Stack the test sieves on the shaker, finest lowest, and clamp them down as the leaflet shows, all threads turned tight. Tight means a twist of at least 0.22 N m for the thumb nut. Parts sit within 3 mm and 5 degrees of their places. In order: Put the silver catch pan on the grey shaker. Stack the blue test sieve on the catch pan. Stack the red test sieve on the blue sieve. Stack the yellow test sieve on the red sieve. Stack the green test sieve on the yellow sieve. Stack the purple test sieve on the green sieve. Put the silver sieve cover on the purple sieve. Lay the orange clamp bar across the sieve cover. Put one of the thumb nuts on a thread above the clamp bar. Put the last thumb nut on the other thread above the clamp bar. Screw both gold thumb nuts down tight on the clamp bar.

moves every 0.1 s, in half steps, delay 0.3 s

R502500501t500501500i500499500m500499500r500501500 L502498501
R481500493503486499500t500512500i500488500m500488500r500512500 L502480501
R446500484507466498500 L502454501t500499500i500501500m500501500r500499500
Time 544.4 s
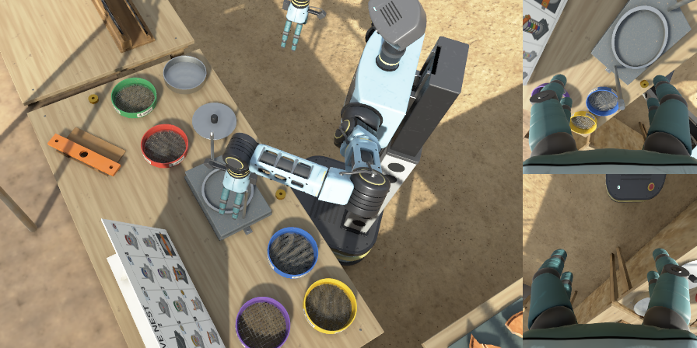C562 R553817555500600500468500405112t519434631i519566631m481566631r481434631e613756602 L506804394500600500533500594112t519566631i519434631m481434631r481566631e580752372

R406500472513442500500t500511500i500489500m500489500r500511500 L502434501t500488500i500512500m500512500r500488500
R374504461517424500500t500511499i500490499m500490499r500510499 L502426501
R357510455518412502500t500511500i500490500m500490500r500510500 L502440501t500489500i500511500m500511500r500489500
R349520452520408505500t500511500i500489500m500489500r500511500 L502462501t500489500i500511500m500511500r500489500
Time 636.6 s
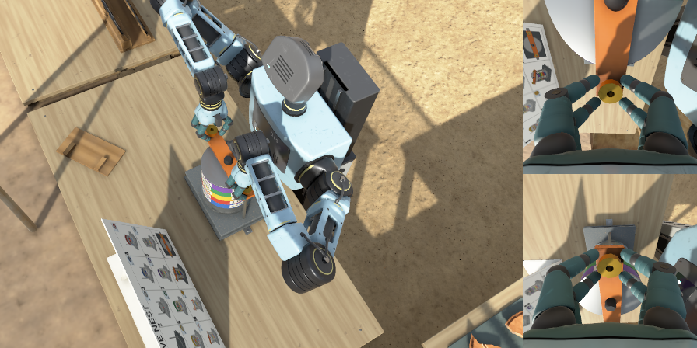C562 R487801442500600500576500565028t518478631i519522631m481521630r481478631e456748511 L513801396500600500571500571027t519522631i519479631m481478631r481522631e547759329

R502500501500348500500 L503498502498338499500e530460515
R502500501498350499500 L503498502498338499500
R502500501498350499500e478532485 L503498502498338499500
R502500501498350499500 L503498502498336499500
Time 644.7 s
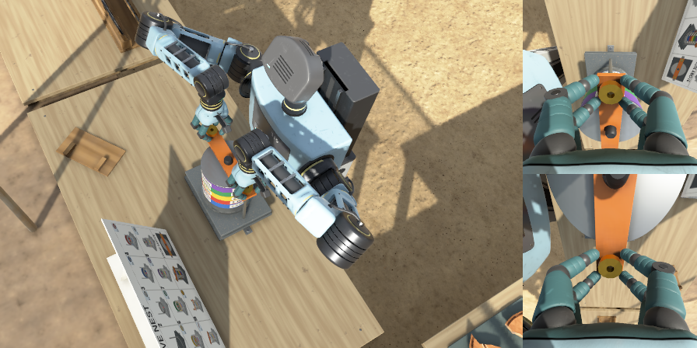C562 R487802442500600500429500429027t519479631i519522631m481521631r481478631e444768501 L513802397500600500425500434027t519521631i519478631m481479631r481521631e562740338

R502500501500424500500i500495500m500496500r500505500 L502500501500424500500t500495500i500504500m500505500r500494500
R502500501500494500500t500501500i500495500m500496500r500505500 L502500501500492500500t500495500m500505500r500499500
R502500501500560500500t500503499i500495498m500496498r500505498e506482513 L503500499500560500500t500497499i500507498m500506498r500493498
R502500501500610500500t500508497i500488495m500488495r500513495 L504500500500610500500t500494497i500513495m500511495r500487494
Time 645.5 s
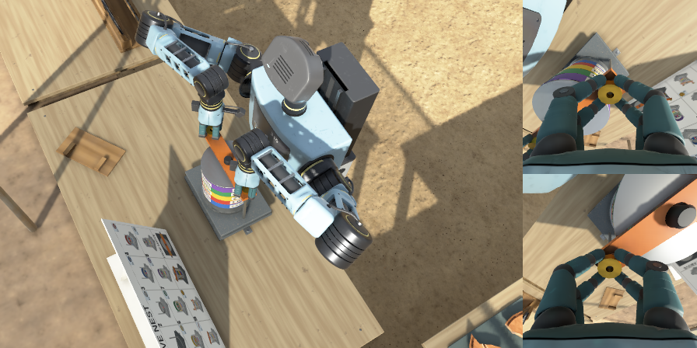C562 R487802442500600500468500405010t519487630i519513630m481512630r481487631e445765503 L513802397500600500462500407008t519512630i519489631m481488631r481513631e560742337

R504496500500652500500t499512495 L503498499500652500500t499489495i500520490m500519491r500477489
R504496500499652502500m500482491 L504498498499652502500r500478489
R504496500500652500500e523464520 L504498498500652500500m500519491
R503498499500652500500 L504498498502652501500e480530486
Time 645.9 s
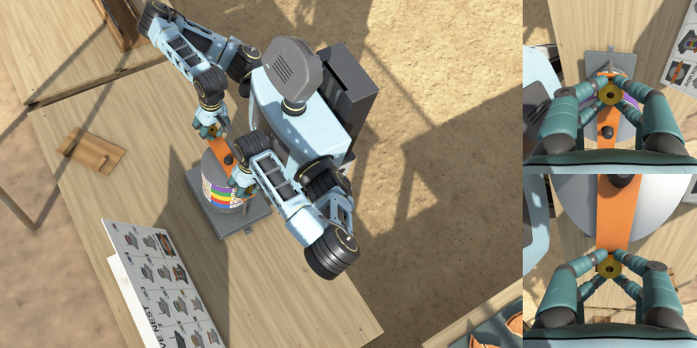C562 R487802442500600500409500459006t520490629i519511630m481510630r481489630e448759506 L513802397500600500406500465005t519511629i519490630m481489630r481512630e555748333

R503498499500652500500 L504498498502652501500
R503496499500652500500 L503498499502652501500e483526490
R503496499502652501500 L503498499502652501500
R503496499502652501500 L501498498500652500500
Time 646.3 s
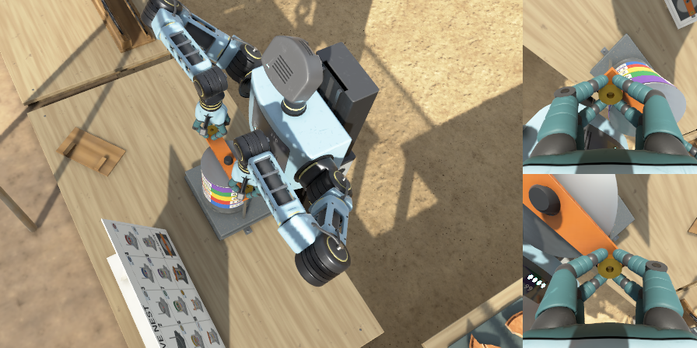C562 R487802442501600500408500540006t520490630i519512630m481510630r481489630e452754509 L513802397500600500411500546004t519511629i519490630m481490630r481512630e551753331

R503498499502652501500 L501498498500652500500e473532491
R503498499499652502500r501517492 L503498499500652500500
R503498499499652502500 L503498499502652501500
R503496499500652500500 L503498499502652501500e473538494
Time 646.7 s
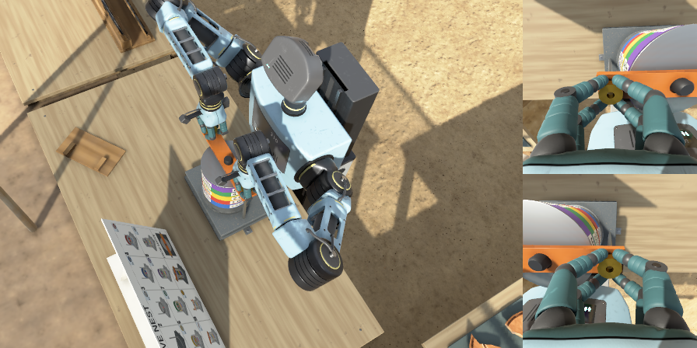C562 R487802442501600500468500595006t520490630i519512630m481510630r481489630e456749511 L513802396500600500474500597004t519511629i519490630m481490630r481512630e547758329

R502496501500652500500e534466513 L503498499502652501500
R502498501500652500500 L503498499500652500500
R502498501502652501500 L502498501500652500500e470536499
R502496501500652500500e525478505 L502498501500652500500e481524501
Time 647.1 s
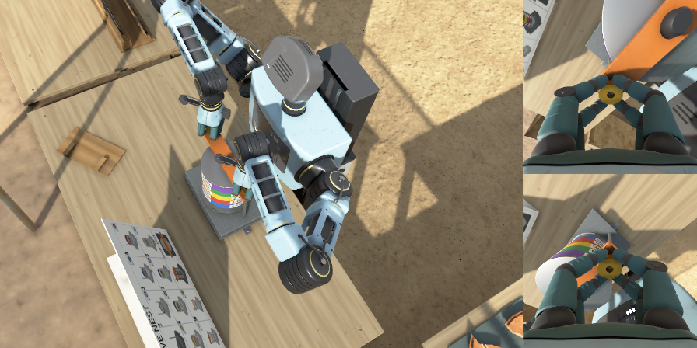C562 R487802442501600500548500588006t520490630i519512630m481510630r481489630e460744513 L513802397500600500554500584004t519511629i519490630m481490630r481512630e543764328

R502496501500652500500t498510495i501482491m501482491r501517492e514488503 L503498499500652500500e495508501
R502498501500652500500e504498500 L504498500500652500500e497506501
R502498501500652500500t499510496i501483492m501483492r501516493 L504498500500652500500e500500500
R502498501500652500500t500505498i501491497m501492497r501508497 L504498500500652500500t499492497i500517492m500515493r500482492
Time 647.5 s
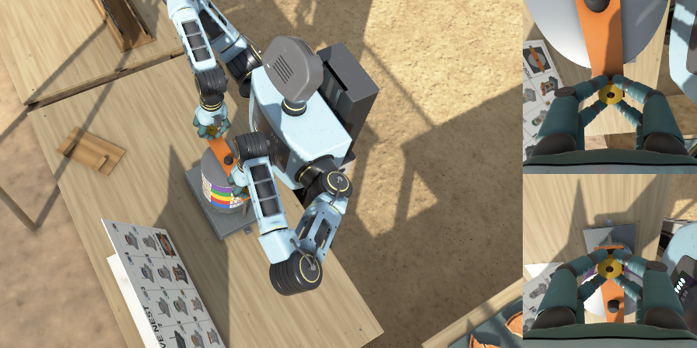C562 R487802442500600500597500523005t520490630i519511630m481510630r481489630e465740515 L512802397500600500599500517004t520511629i519490630m481490630r481512630e539768328

R503496502500652500500t501500500i500501500m500500499r500499500 L504498500500652500500t499500499i500505497m500504497r500494497e486520501
R503498502500624500500t500498500i500502500m500502500r500498500 L504498500500624500500t499508501i500493500m500492500r500506500
R504498500500580500500t500496500i500504500m500504500r500496500 L503498499500578500500t499510502i500489501m500489501r500510501
Rt499492500i500507500m500508500r500492500 L503498499500538500500t499511502i500489501m500489501r500510501
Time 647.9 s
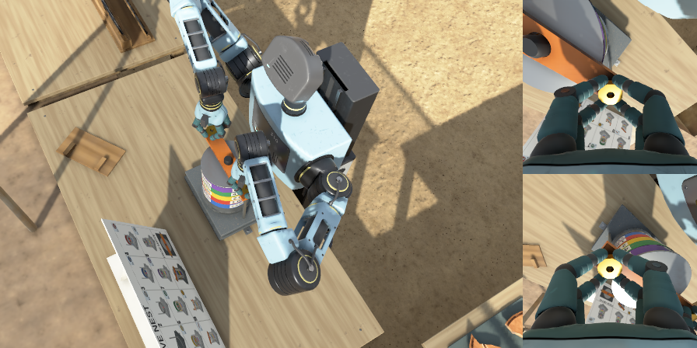C562 R487802442500600499583500444007t520489630i519512630m481511630r481489630e468737515 L513802397500600500579500439005t520511629i519490630m481490630r481512630e538770329

Rt499490500i500509500m500509500r500491500 Li500491500m500491501
Rt498492501i500506501m500507501r500491501 Lt500502500i500497500m500497500r500503500
Rt499497501i500502501m500503501r500495501
Rr500499501 Lt500499500m500501500
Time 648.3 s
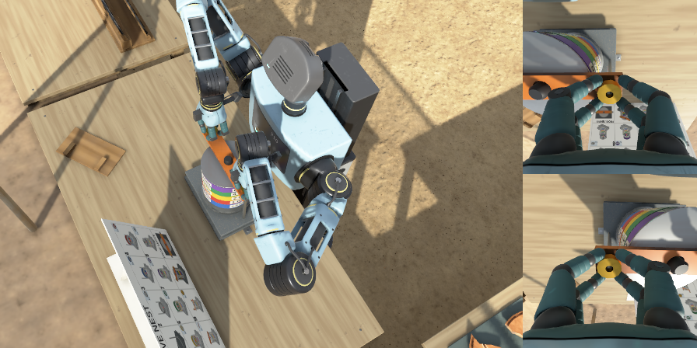C562 R487802442500600500550500414018t520483630i519518631m481517630r481483630e471735516 L513802397500600500545500411026t519521631i519480631m481480631r481520631e537772329

R500500500500470500500r500501500 L502500501500470500500t500499500i500501500r500499500
R502500501500426500500 L502500501500426500500
R502498501500386500500 L502500501500386500500e524468498
R501498503500362500500 L502500501500362500500
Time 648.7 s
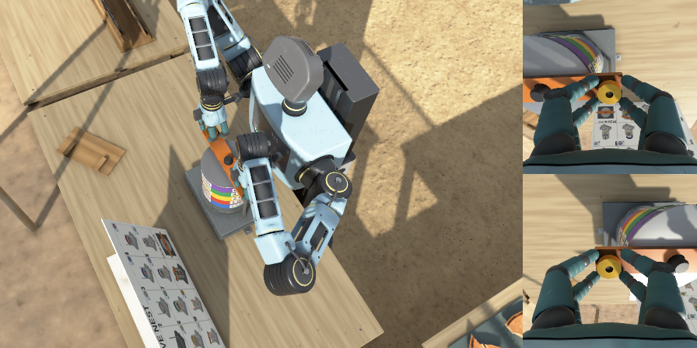C562 R487802442500600500550500413027t518478631i519522631m481521631r481477631e471735516 L513802397500600500545500411028t519522631i519478631m481478631r481522631e537772329

R502498501500354500500 L502498501500352500500
R502500501500350500500e460534489 L502498501500348500500e530462501
R502500501500350500500 L500498500500348500500
R502500501500348500500 L501498498500348500500e533462503
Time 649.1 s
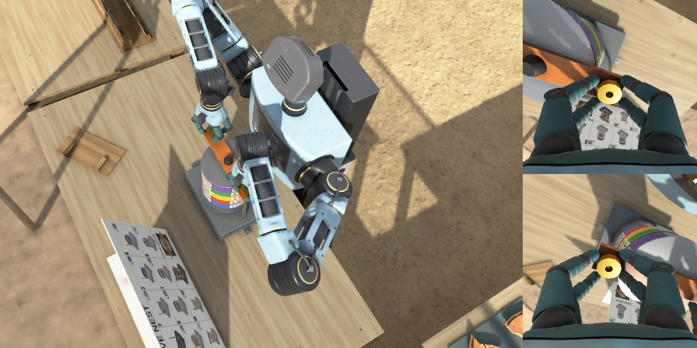C562 R487802442500600500590500456027t518479631i519521631m481521631r481478631e464741515 L513802397500600500587500451027t519522631i519478631m481478631r481521631e541767328

R502500501500348500500 L503498499500348500500
R502500501500348500500 L503498499500348500500
R502500501500350500500e471532486 L504498500500348500500e531464506
R502498501500350500500 L502498501500348500500
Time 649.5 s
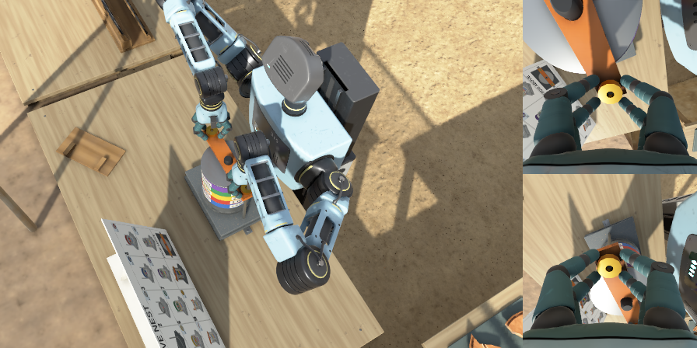C562 R487802442501600500593500537027t518479631i519521631m481521631r481478631e458746513 L513802396500600500595500531027t519522631i519478631m481478631r481521631e545761329

R502498501499348502500 L503498502499348502500
R502500501498348499500e476532486 L503500502500348500500e528466511
R502500501498348499500 L503500502500348500500
R502500501500350500500 L503500499500348500500
